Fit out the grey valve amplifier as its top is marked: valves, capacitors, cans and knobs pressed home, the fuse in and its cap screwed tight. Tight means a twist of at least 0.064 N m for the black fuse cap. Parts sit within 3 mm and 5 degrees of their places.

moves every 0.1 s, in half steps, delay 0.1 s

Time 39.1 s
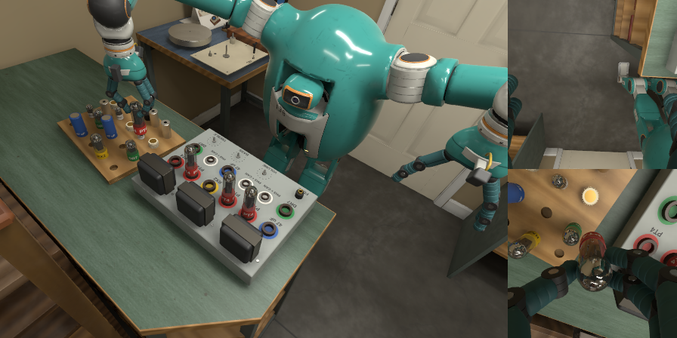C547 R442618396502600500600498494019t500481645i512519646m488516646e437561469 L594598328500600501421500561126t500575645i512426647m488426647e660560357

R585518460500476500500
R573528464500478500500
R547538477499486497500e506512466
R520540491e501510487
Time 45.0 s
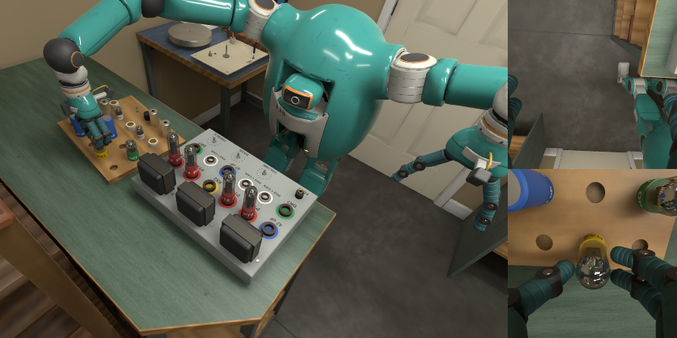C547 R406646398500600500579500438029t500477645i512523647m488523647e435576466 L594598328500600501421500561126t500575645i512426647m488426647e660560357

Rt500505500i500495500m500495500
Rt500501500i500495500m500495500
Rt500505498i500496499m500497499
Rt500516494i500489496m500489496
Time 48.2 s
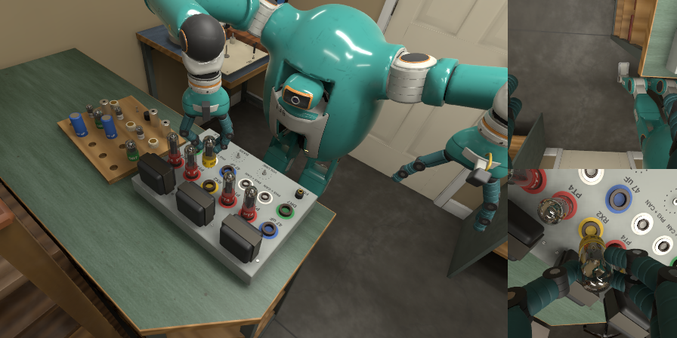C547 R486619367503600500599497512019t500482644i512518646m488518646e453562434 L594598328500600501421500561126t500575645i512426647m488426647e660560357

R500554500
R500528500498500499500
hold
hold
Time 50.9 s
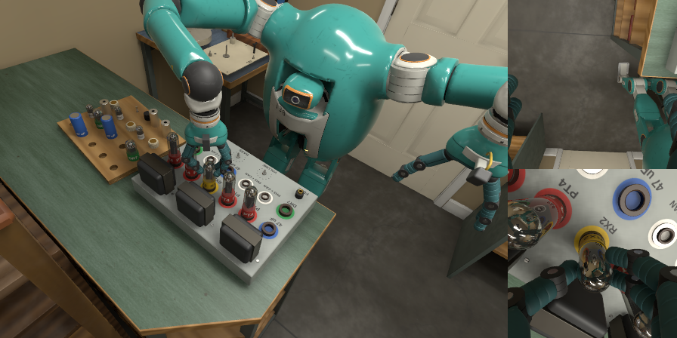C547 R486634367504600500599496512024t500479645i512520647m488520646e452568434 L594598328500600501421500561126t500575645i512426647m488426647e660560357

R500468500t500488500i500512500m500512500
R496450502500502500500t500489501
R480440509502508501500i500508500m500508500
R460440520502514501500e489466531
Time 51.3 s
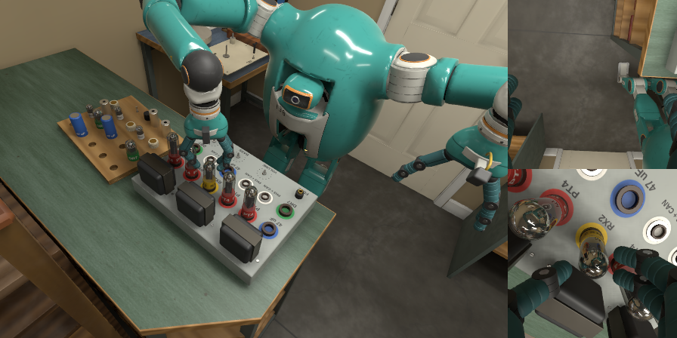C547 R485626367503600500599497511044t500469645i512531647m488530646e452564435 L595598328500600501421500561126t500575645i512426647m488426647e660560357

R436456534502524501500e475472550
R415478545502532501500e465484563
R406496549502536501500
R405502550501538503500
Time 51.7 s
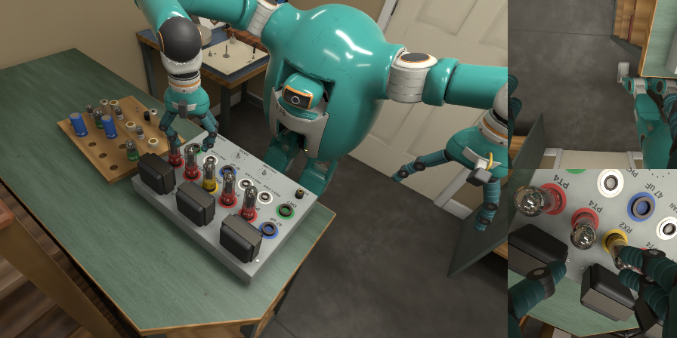C547 R470618375503600500600497491047t500467645i512532646m488532646e445560448 L594598328500600501421499561126t500575645i512426647m488426647e660560357

R408506550501536503500
R408508550502536501500
R405510550502536501500e479502562
R406512549501536503500e484500558
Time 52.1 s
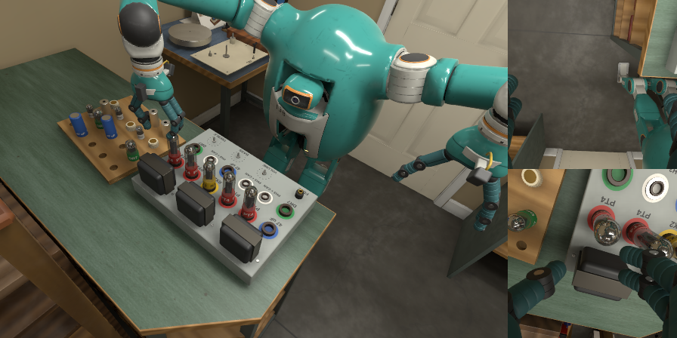C547 R450620386502600500593499465047t500467645i512532646m488532646e439561461 L594598328500600501421499561126t500575645i512426647m488426647e660560357

R410522546499536502500e485506552
R415540545500532500500
R434564533502524501500
R457580521501516503500
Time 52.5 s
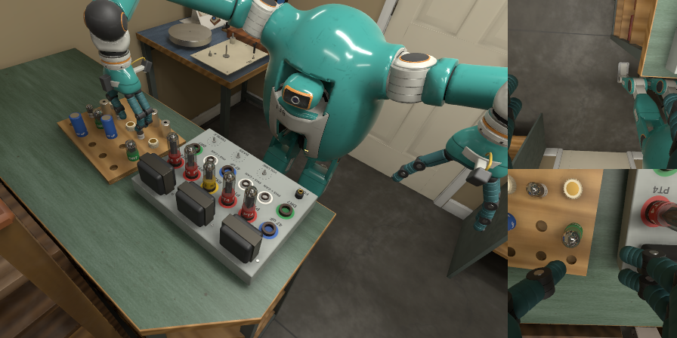C547 R431626396501600500582499442048t500467645i512532646m488532646e436565471 L594598328500600501421499561126t500575645i512426647m488426647e660560357

R482574510499508502500
R496556502
R501530498
R501510498
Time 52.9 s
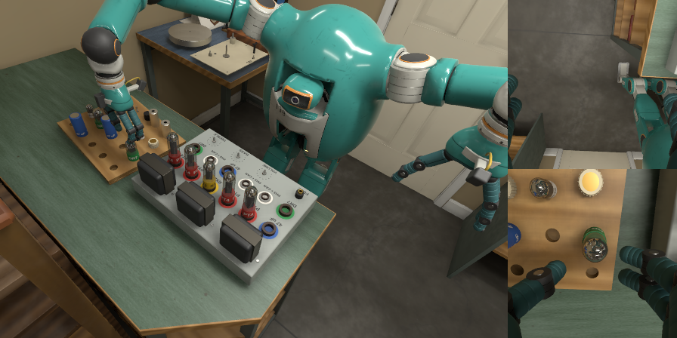C547 R428640398500600500579500438048t500467645i512532646m488532646e435570471 L594598328500600501421500561126t500575645i512426647m488426647e660560357

hold
hold
R502518501t500505500i500495500m500495500
R502534501
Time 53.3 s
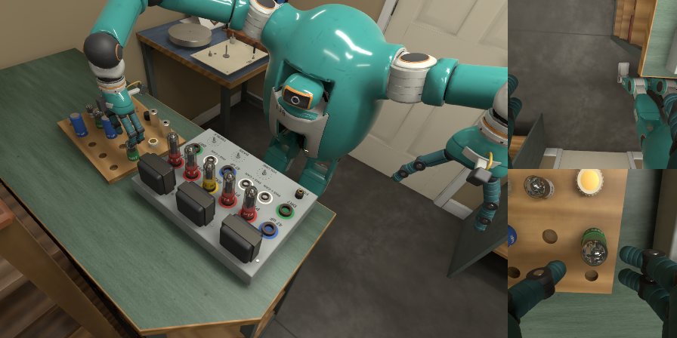C547 R428642398500600500579500438046t500468645i512532646m488531646e435571471 L594598328500600501421500561126t500575645i512426647m488426647e660560357

R502538501e499510495
R500530500t500505500i500495500m500496500
R500524500i500495500m500496500
R500520500t500504500i500495500m500496500
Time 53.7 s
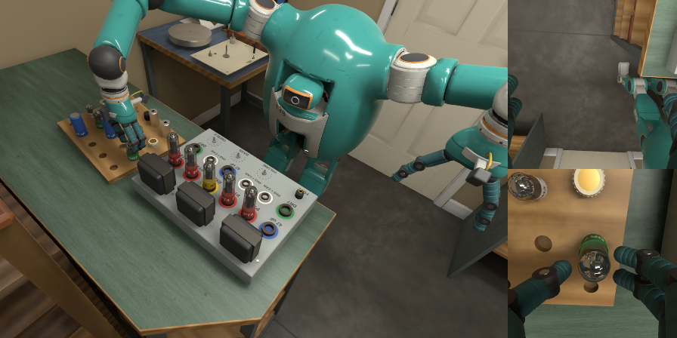C547 R428649398500600500579500438034t500474645i512525646m488525646e434573471 L594598328500600501421500561126t500575645i512426647m488426647e660560357

R500510500t500504500i500495500m500496500
Rt500504500i500495500m500496500
R500500500t500504500i500495500m500496500
Rt500504500i500495500m500496500
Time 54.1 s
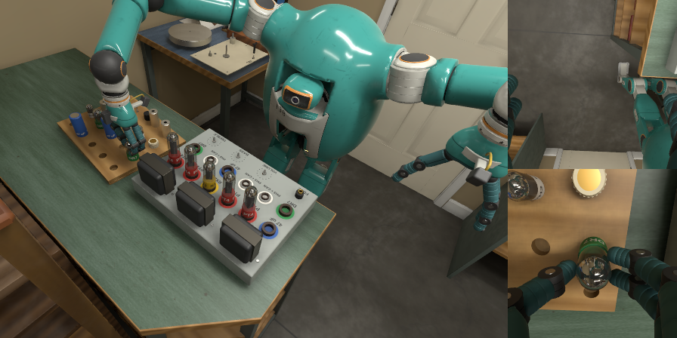C547 R428650398500600500579500438025t500478645i512520647m488521646e434574470 L594598328500600501421500561126t500575645i512426647m488426647e660560357

Rt500499500i500501500m500496500
Rt500499500i500501500m500496500
Rt500501500i500498500m500501500
Rt500512496i500490497m500494498
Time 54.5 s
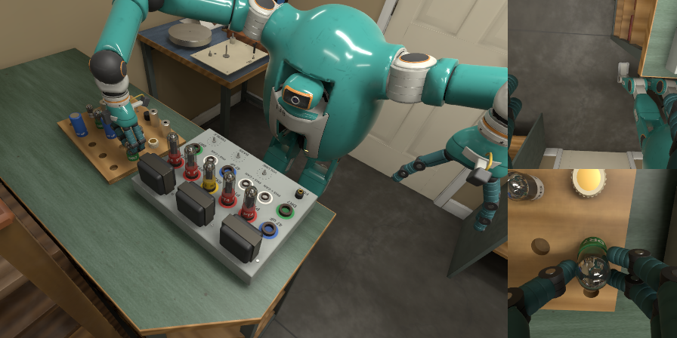C547 R428650398500600500579500438025t500478646i512521647m488518647e434574470 L594598328500600501421500561126t500575645i512426647m488426647e660560357

R500496500t500516495i500488496m500492497
R500478500t500517493i500487495m500489496
R500452500t500518492i500485494m500487495
R500426500t500519492i500483494m500485495
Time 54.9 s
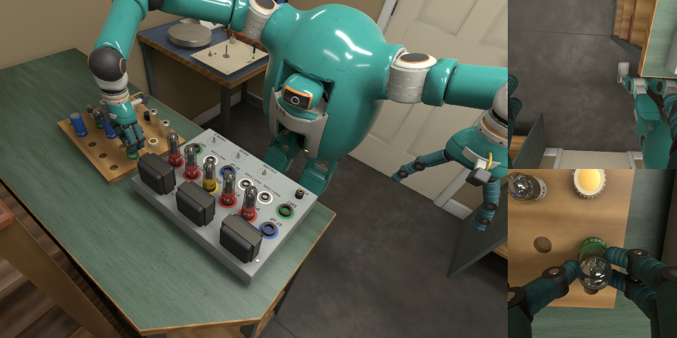C547 R428645398500600500579500438020t500482645i512519647m488518646e435572471 L594598328500600501421500561126t500575645i512426647m488426647e660560357

R502406501t500519492i500482494
R500396500i500482493m500485494e510454503
R503394499
R515400495
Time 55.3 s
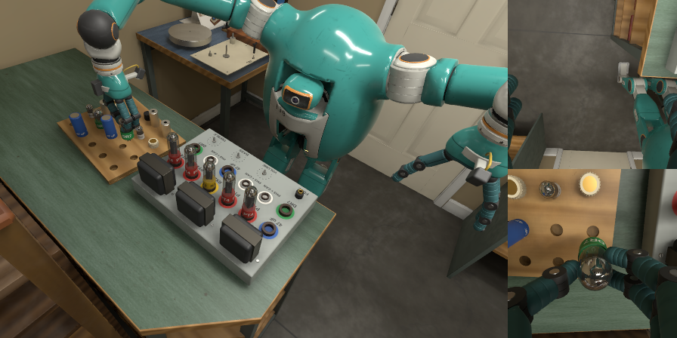C547 R428624398500600499579500438019t500482645i512519647m488517646e436563472 L594598328500600501421500561126t500575645i512426647m488426647e660560357

R532410486
R558436474
R582458465e517472464
R594480460
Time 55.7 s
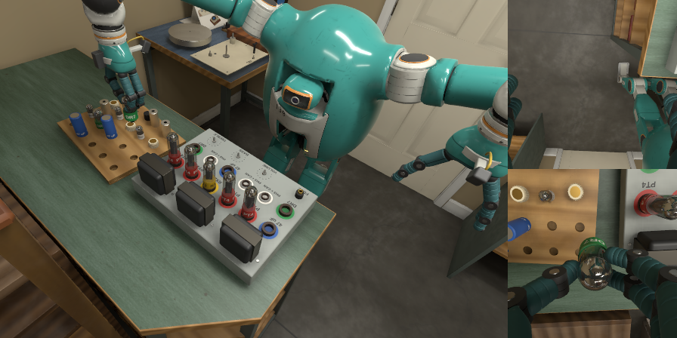C547 R440609393500600499579500438019t500482645i512519646m488517646e439557467 L594598328500600501421500561126t500575645i512426647m488426647e660560357

R596492460
R597502458501500498500
R597502458e524488444
R598502456e529484443
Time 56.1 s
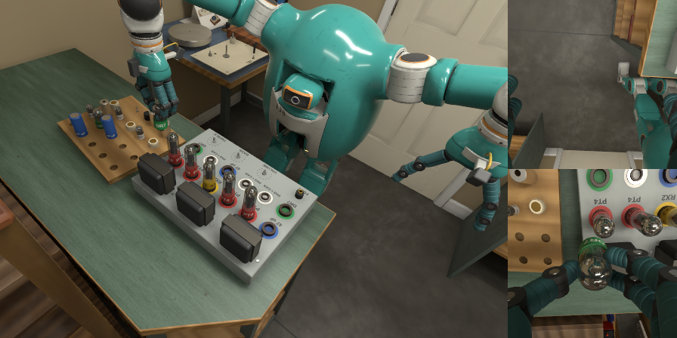C547 R460609384500600500579500438019t500482645i512519646m488517646e444554456 L594598328500600501421500561126t500575645i512426647m488426647e660560357

R599500459
R597502458
R597502458
R597502458499500497500
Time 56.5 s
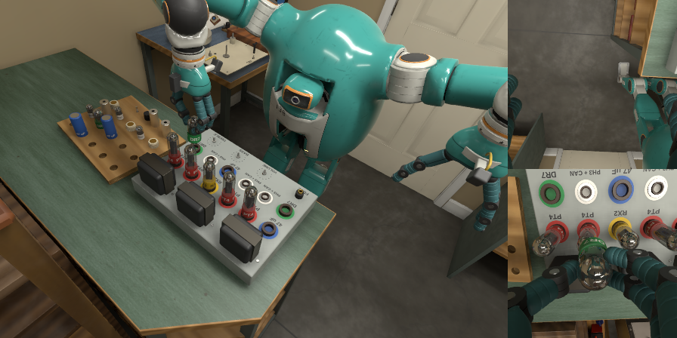C547 R482609375500600500579500438019t500482645i512519646m488517646e451553443 L594598328500600501421500561126t500575645i512426647m488426647e660560357

R597500458e550490439
R597502458e556490441
R597502458e561494441
R597500458498500499500e564498443
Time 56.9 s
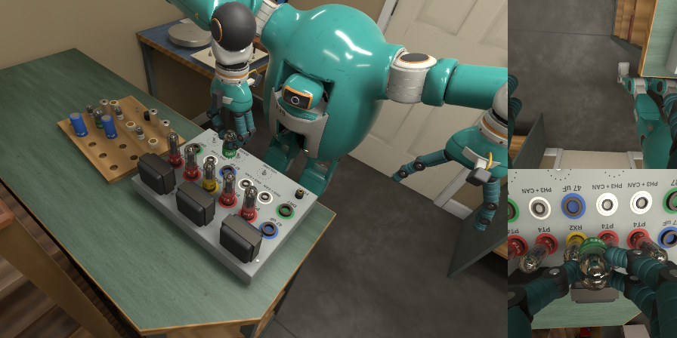C547 R503609366501600500579499438019t500482645i512519646m488517646e463551429 L594598328500600501421500561126t500575645i512426647m488426647e660560357

R597504458e569502443
R597506458e574502446
R596514460e574512451
R587530463498500499500e569520455
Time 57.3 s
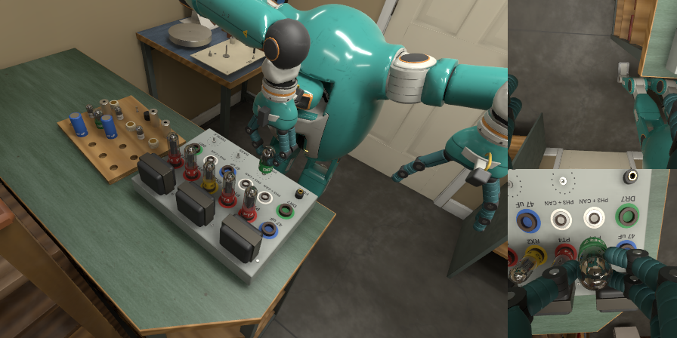C547 R524611356501600500579499438019t500482645i512519646m488517646e479552417 L594598328500600501421500561126t500575645i512426647m488426647e660560357

R572552469e560526461
R546578478t500521491i500481493m500484494
R522586490
R507576497
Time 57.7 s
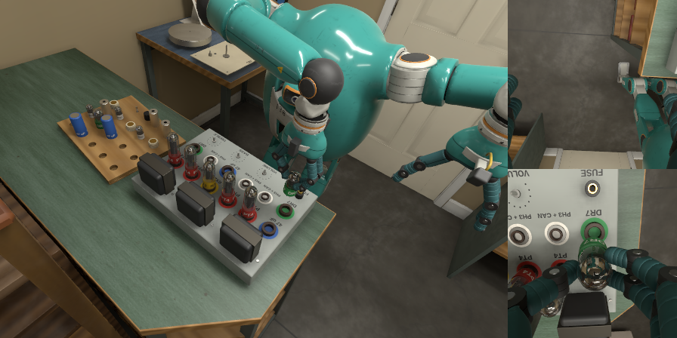C547 R535625352502600499579498438019t500482645i512519647m488517646e488560410 L595598328500600501421500561126t500575645i512426647m488426647e660560357

R500554500
R500528500
hold
hold
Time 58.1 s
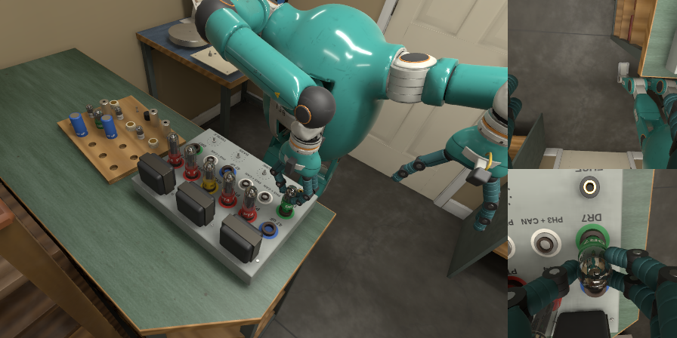C547 R535633352502600499579498438019t500482645i512519647m488517646e487564409 L594598328500600501421500561126t500575645i512426647m488426647e660560357

hold
R500506500
R502514501
R502520501
R500520500
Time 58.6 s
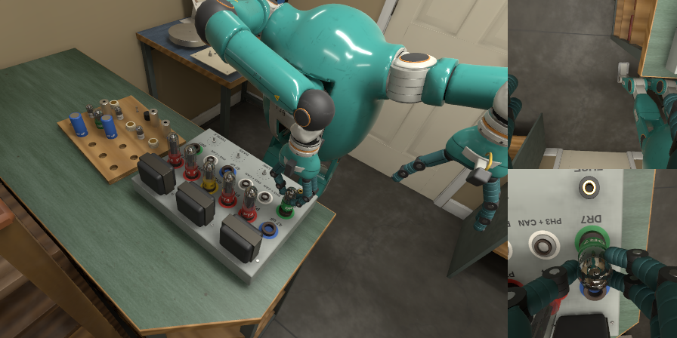C547 R535635352502600499579498438019t500482645i512519647m488517646e487566409 L594598328500600501421500561126t500575645i512426647m488426647e660560357

R500518500
R500524500t500523489i500479491m500482493e501504498
R500528500t500525488i500477490m500480492
R500532500
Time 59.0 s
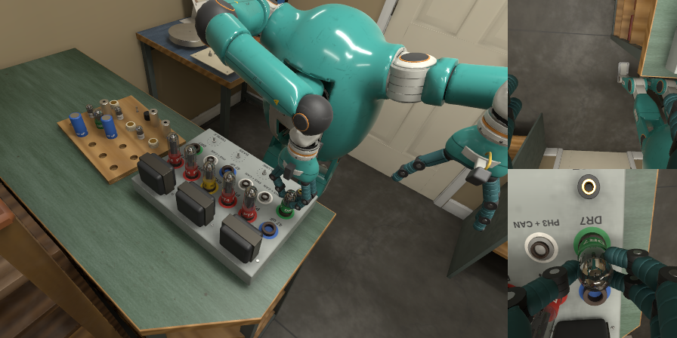C547 R535638352502600498579497438019t500482644i512519646m488517646e487566409 L594598328500600501421500561126t500575645i512426647m488426647e660560357

R500528500t500525487i500478491
R500522500
R500512500
R500502500
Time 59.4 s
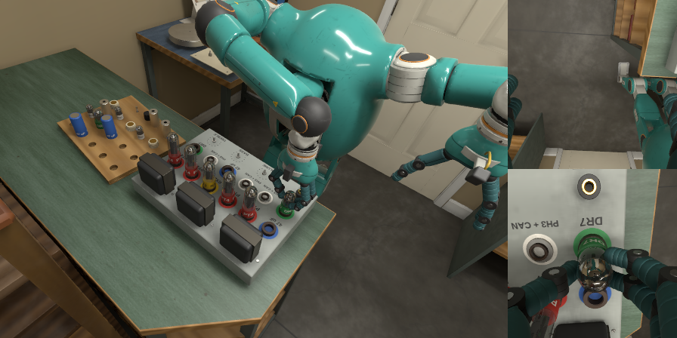C547 R535638352502600498579497438018t500482644i512518646m488516645e487566409 L594598328500600501421500561126t500575645i512426647m488426647e660560357

R500500500
R500502500499500502500
hold
hold
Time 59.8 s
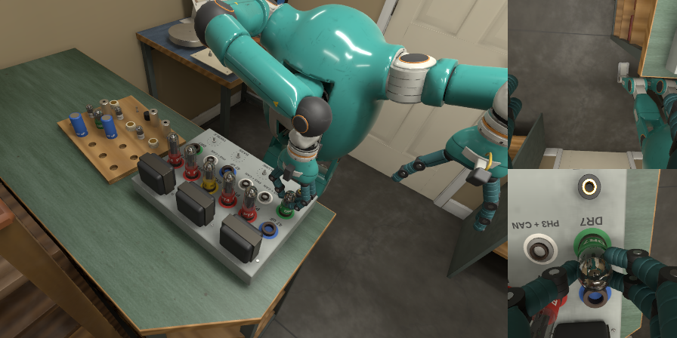C547 R535638352502600498579497438018t500482644i512519646m488516646e487566409 L594598328500600501421500561126t500575645i512426647m488426647e660560357

R500500500t500520492i500483494m500485495
Rt500507498i500494499m500495499
Rt500499500i500501500m500501500
R500500500t500498500i500502500m500502500
R500496500t500497499i500503499m500503499
R500488500t500497500i500504500m500504500
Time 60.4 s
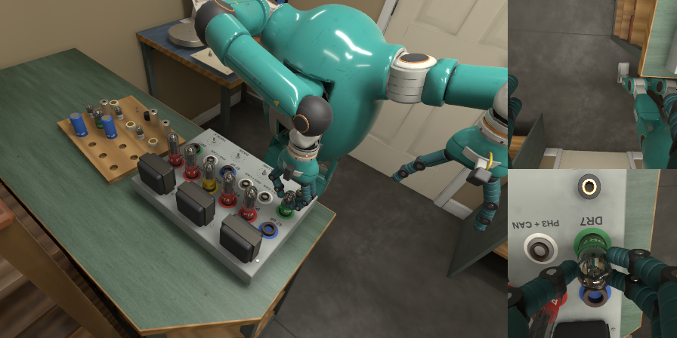C547 R535638352502600498579498438024t500479644i512521646m488519646e487566409 L594598328500600501421500561126t500575645i512426647m488426647e660560357

R498468499t500488501i500511500m500513500
R495450501t500490501
R482438510500496500500t500492501
R461436523500494500500i500503500e466460526
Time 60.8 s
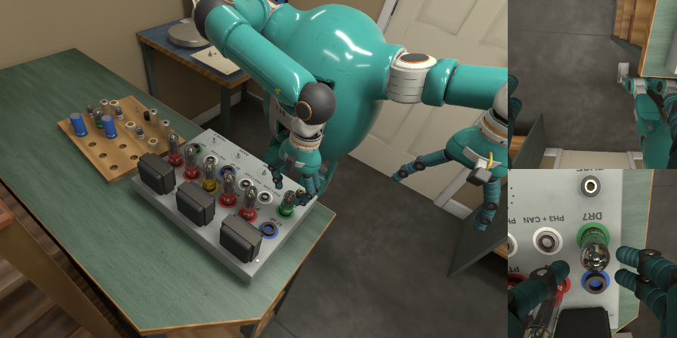C547 R533628353501600498579498439045t500469645i512531646m488531646e486561411 L595598328500600501421499561126t500575645i512426647m488426647e660560357

R435448535500490500500e440464541
R414470547502486501500t500499500e424478550
R405488553502484501500e416492555
R403498554502484501500e417498560
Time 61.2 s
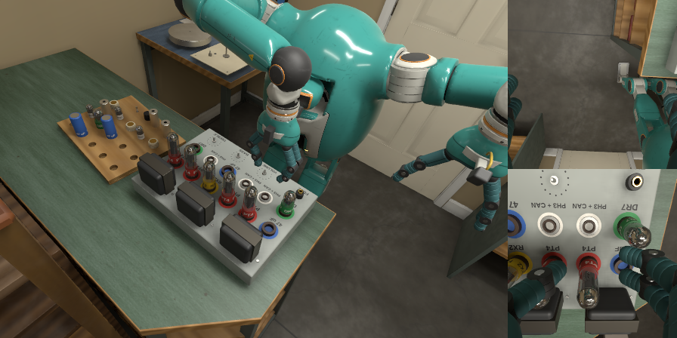C547 R517620362501600498585498447047t500467645i512532646m488532646e470556421 L594598328500600501421499561126t500575645i512426647m488426647e660560357

R404498552500484500500e423498566
R404498552500486500500e430500567
R404502552502486501500e435504570
R403500554502484501500
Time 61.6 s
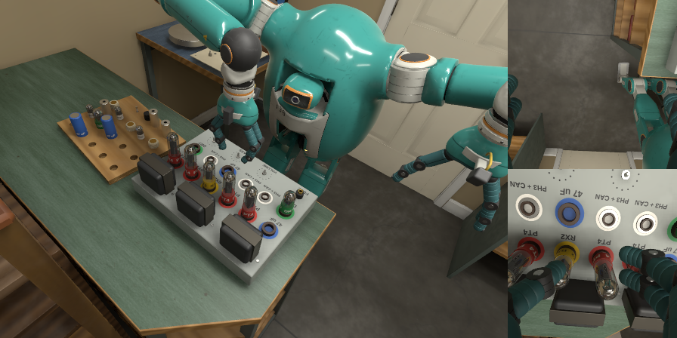C547 R496620373501600498590498457048t500467645i512532646m488532646e454556436 L594598328500600501421499561126t500575645i512426647m488426647e660560357

R404496552502484501500
R405500553502484501500
R404500552502484501500e458506578
R404500552502486501500e465504579
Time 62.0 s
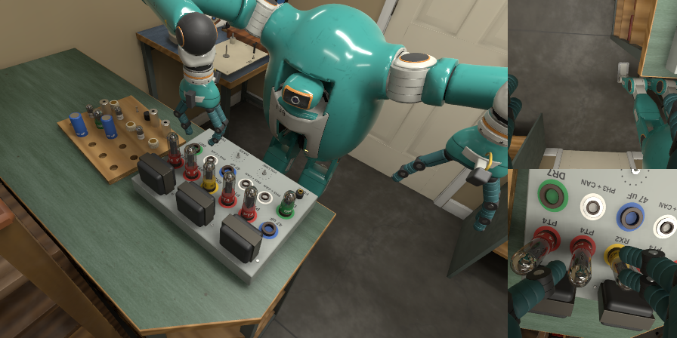C547 R475620385501600499595499468048t500467645i512532646m488532646e443558453 L594598328500600501421499561126t500575645i512426647m488426647e660560357

R404500552500486500500e470508578
R404498552500484500500e475508576
R404498552502484501500e482506573
R403500554502484501500
